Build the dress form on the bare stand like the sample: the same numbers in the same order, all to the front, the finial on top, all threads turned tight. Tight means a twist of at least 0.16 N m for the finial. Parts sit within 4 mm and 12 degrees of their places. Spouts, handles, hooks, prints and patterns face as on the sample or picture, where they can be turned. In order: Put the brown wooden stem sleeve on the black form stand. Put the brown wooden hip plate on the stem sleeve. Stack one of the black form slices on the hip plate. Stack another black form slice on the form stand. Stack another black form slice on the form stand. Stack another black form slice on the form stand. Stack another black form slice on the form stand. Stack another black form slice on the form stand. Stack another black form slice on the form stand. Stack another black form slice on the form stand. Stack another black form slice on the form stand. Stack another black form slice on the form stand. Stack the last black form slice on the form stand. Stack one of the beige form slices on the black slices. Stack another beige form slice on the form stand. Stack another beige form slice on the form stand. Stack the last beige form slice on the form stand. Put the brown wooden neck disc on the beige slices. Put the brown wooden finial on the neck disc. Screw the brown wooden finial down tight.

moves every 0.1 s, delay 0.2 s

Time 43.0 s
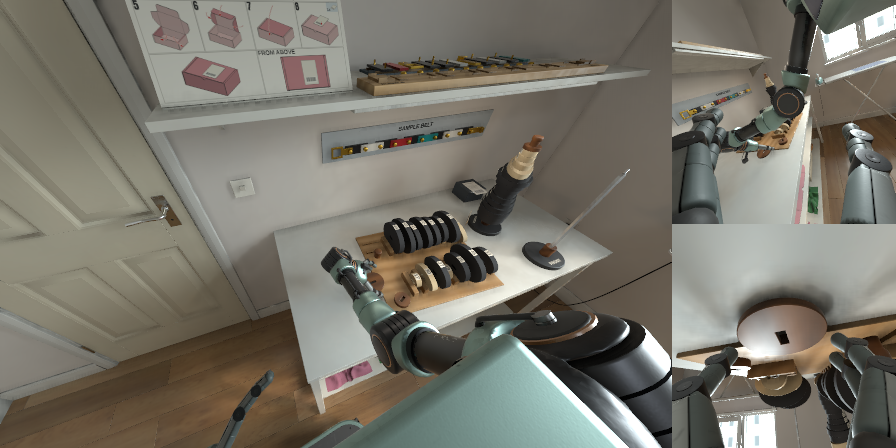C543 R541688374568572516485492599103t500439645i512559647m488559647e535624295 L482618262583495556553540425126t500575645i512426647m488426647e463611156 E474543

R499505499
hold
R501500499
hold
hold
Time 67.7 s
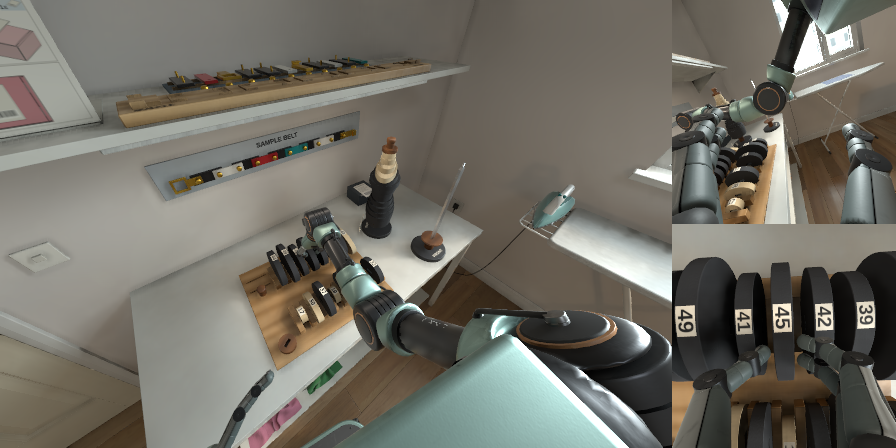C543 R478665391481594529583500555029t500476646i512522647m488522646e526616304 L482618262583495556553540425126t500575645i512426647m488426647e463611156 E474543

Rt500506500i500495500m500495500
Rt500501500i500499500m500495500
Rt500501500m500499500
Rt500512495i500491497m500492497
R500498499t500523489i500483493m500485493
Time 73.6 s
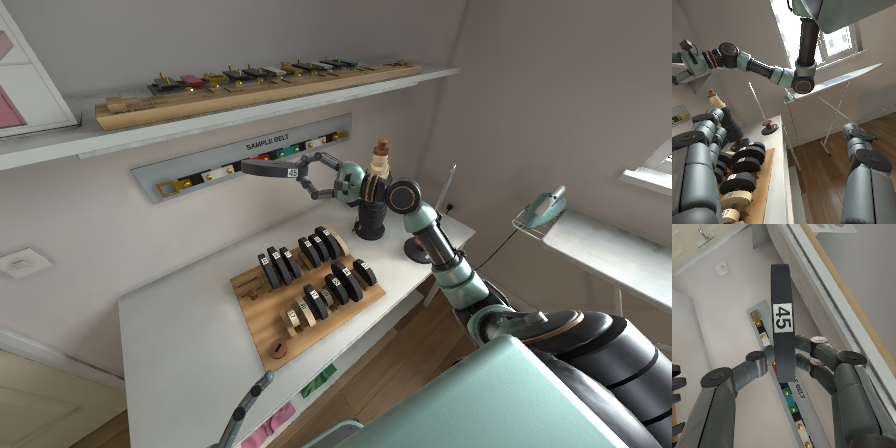C543 R483567370407498536516409538016t500484645i512517646m488517646e580617303 L483618262583494556553540425126t500575645i512426647m488426647e462611156 E474543

B502440482
B502435480
B502431479
B502430479
B503431479
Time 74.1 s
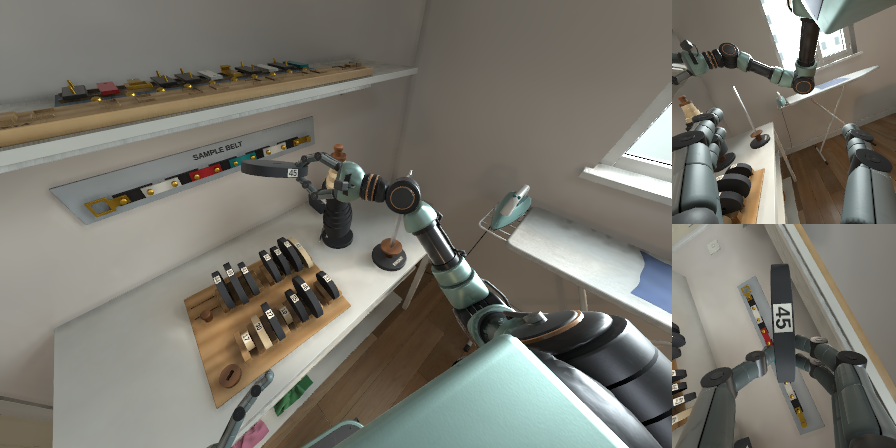C543 R483568370407498535516409538016t500484645i512517646m488517646e578617302 L482618262583494556553540425126t500575645i512426647m488426647e460611154 E474543

B502432479
B502435481
B502437482
B502444483
B501450484
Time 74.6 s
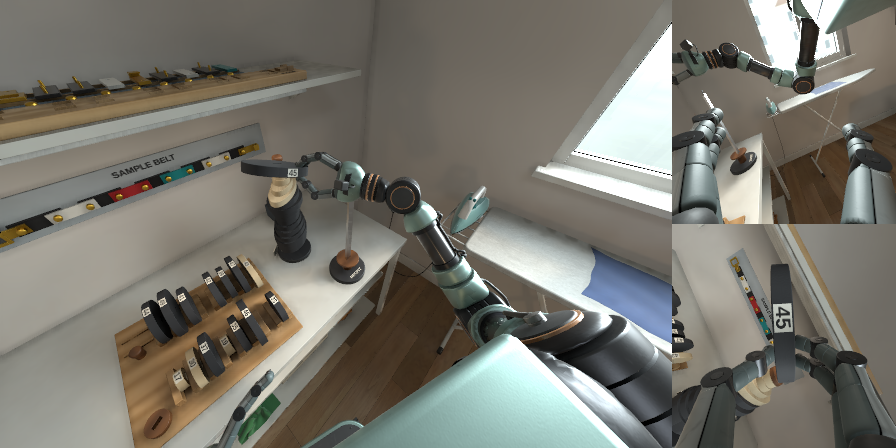C543 R483568369407498535517409538016t500484645i512517646m488517646e577617301 L482618262583495556553540425126t500575645i512426647m488426647e460611154 E474543

B501458487
B502468491
B502476493
B501486496
hold
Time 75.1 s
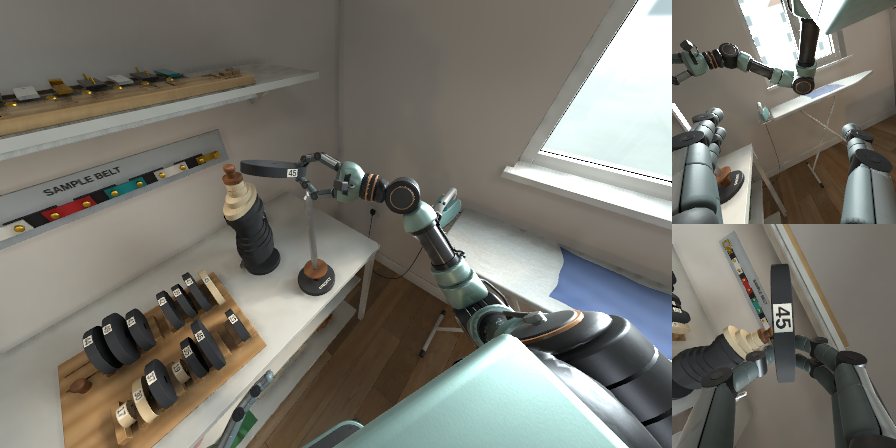C543 R482568369406498535517409538016t500484645i512517646m488517646e579617302 L481618262583495556553540425126t500575645i512426647m488426647e460611155 E474543

hold
hold
hold
hold
hold
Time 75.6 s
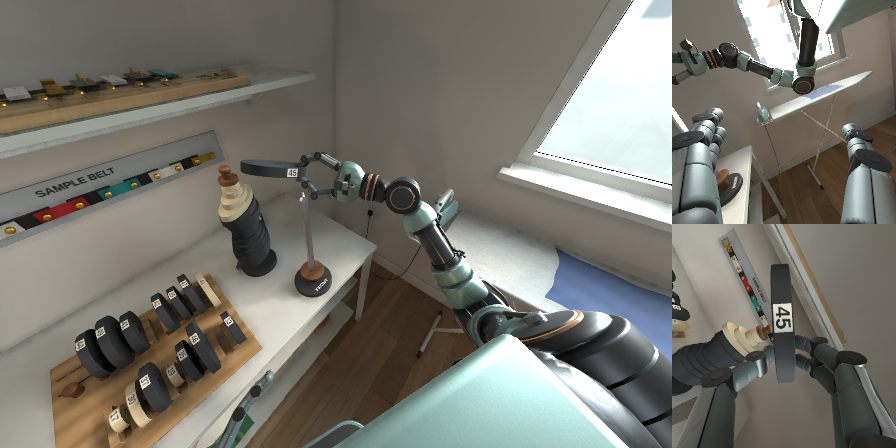C543 R483567369406498535516409538016t500484645i512517646m488517646e581617303 L482618262583494556553540425126t500575645i512426647m488426647e463611156 E474543

hold
hold
hold
R501498497503499500500
R504498496507499499500
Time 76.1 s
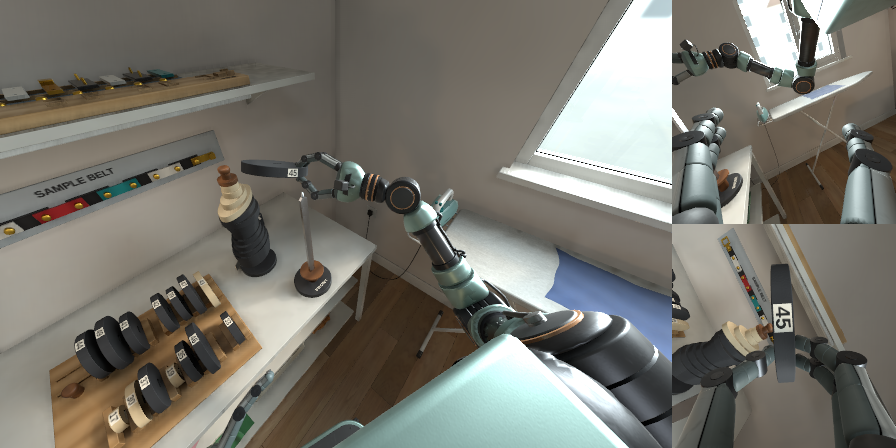C543 R483568370407498535517409538016t500484645i512517646m488517646e581617303 L482618262583495556553540425126t500575645i512426647m488426647e462611156 E474543

R508498496511498498500
R510499497513498497500
R512502501514499496500
R514505506515499495500
R516507511515500494500
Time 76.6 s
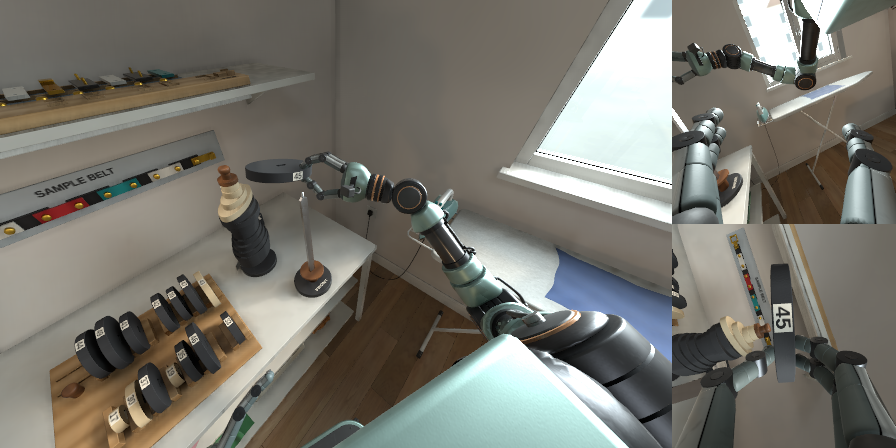C543 R486568369405496532512403523016t500484645i512517646m488517646e587614302 L482618262583495556553540425126t500575645i512426647m488426647e462611156 E474543

R515508513512502494500
R512508513509502494500
R509506510506502495500
R505503506
hold
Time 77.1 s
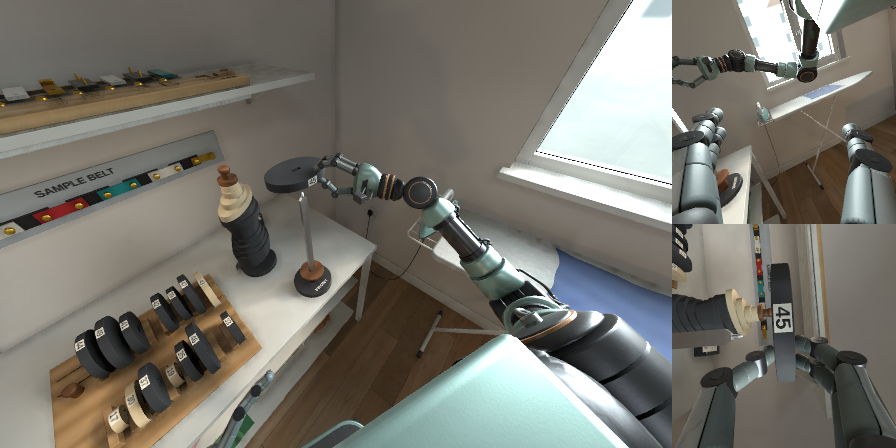C543 R494572375406499533501400501016t500484645i512517646m488517646e596607303 L482618262583495556553540425126t500575645i512426647m488426647e462611156 E474543

hold
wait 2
R500509498500500501500
R500520499501499502500
R501524499501499502500
R501520499501500502500
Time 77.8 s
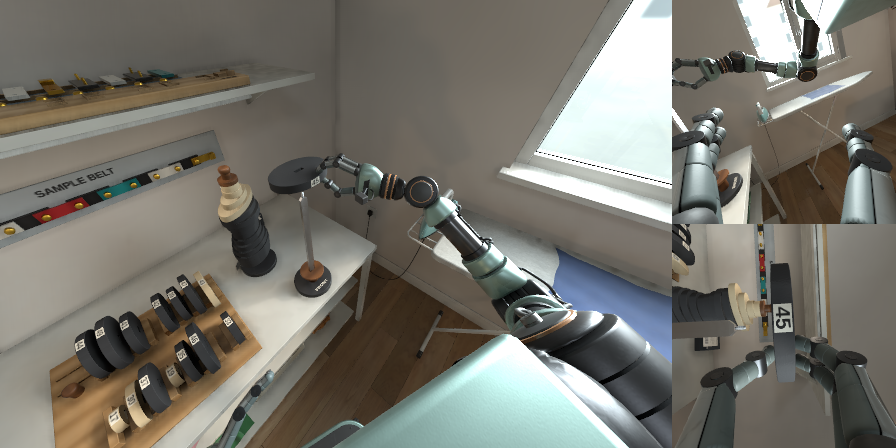C543 R495573376406500534500400500016t500484645i512517646m488517646e598607302 L482618262583495556553540425126t500575645i512426647m488426647e462611156 E474543

R500512499
hold
hold
hold
R500499499t500526487m500478491
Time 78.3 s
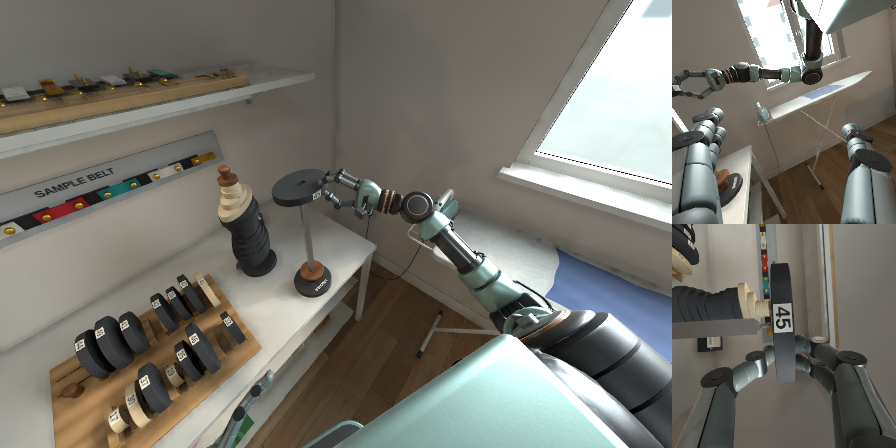C543 R495583377406497534503400499016t500484645i512517646m488517646e596611298 L482618262583495556553540425126t500575645i512426647m488426647e462611156 E474543

R500501499
R500506499
R500510499
R500511499
R500509499
R499508498
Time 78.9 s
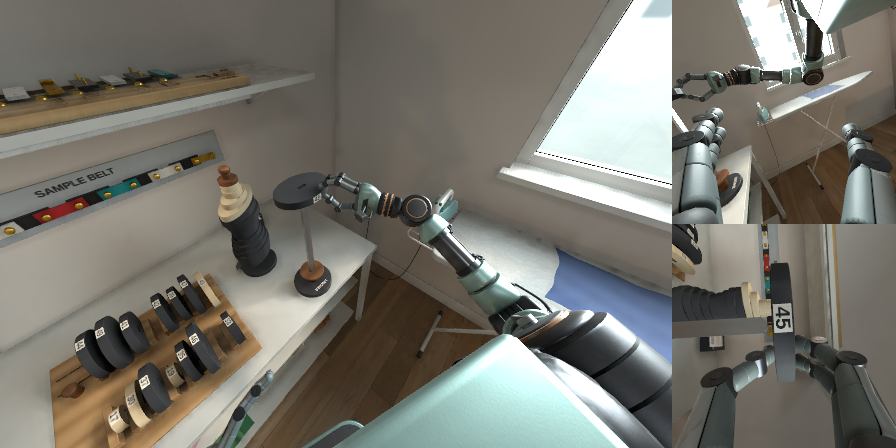C543 R495586377406497534503400499016t500484645i512517646m488517646e596612297 L482618262583495556553540425126t500575645i512426647m488426647e462611156 E474543

R499507498
R500507499
R500506499
hold
hold
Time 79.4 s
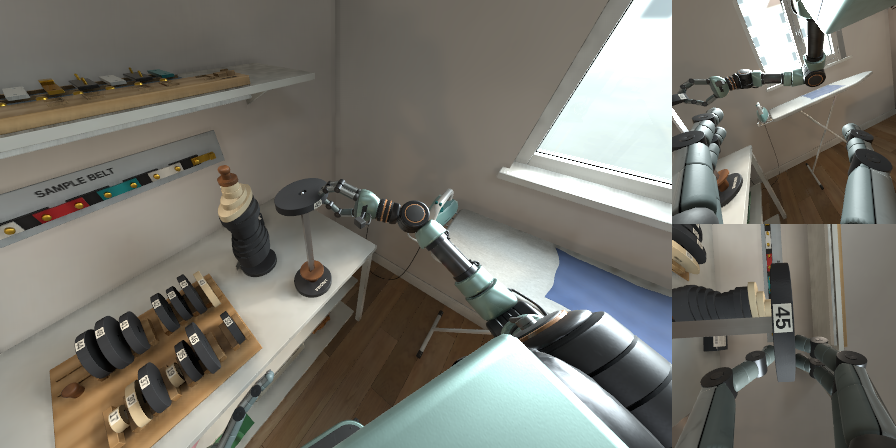C543 R495591377406497534503400499016t500484645i512517646m488517646e594614295 L482618262583495556553540425126t500575645i512426647m488426647e462611156 E474543

hold
R500510499
R500522499
R500535499
R500542499
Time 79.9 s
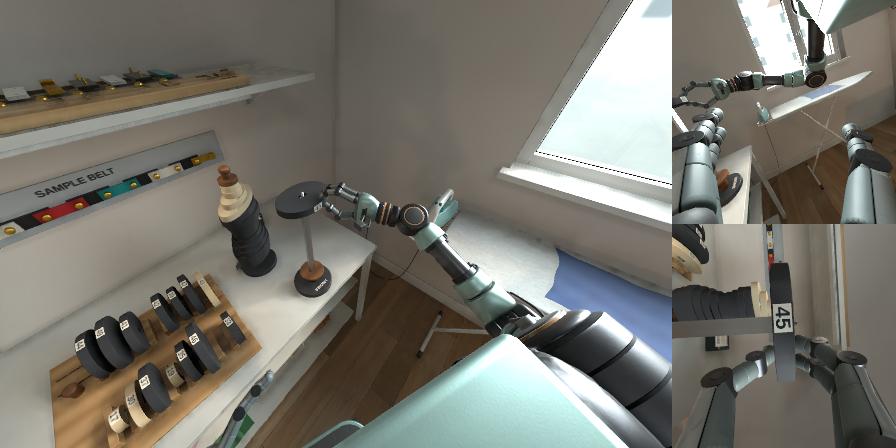C543 R495595377406497534503400499016t500484645i512517646m488517646e594615294 L482618262583495556553540425126t500575645i512426647m488426647e462611156 E474543

R500547498
R500548498
R500548499
R500548499
R500549499
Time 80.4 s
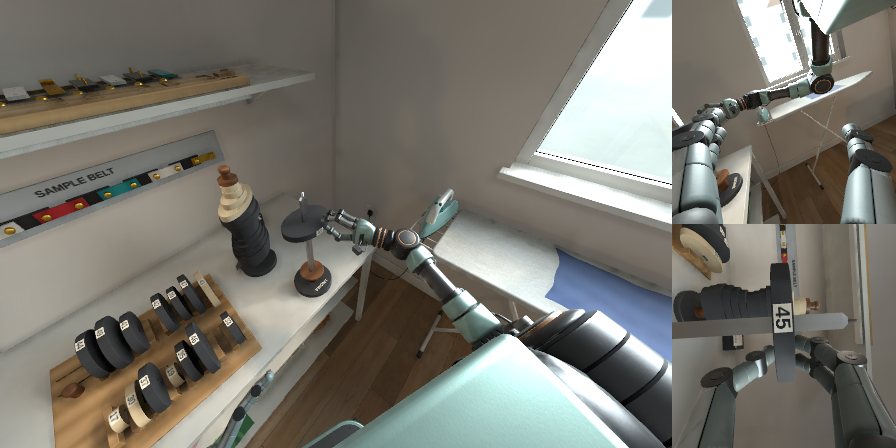C543 R495618377406497534503400499016t500484645i512517646m488517646e587622287 L482618262583495556553540425126t500575645i512426647m488426647e462611156 E474543

R500546499
R500547499
R500547499
R501546499
R501544500
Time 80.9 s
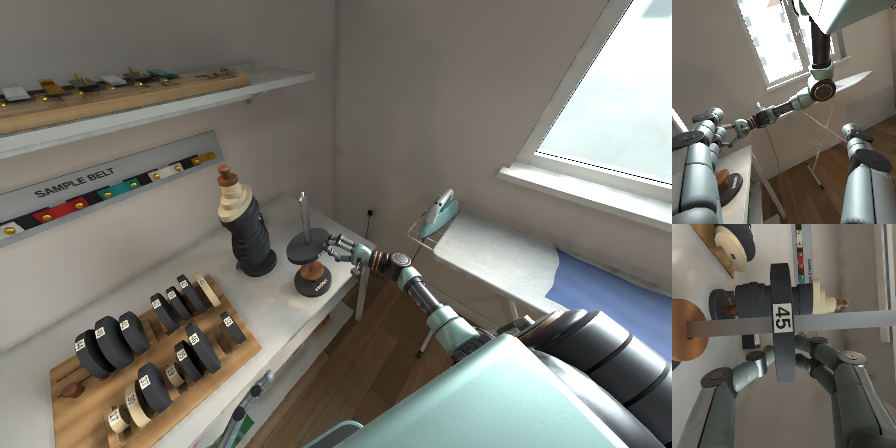C543 R495644377406496534503400499016t500484645i512517646m488517646e576627284 L482618262583495556553540425126t500575645i512426647m488426647e462611156 E474543

R500542499
R500536499
R501530499
R501525500
R500518499
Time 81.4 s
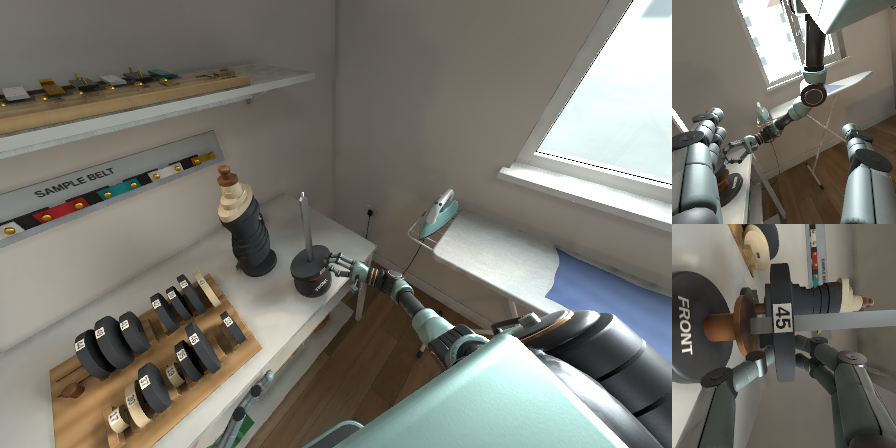C543 R495665377406496534503400499016t500484645i512517646m488517646e566628289 L482618262583495556553540425126t500575645i512426647m488426647e462611156 E474543

R500511499
hold
R501500499m500477489
hold
hold
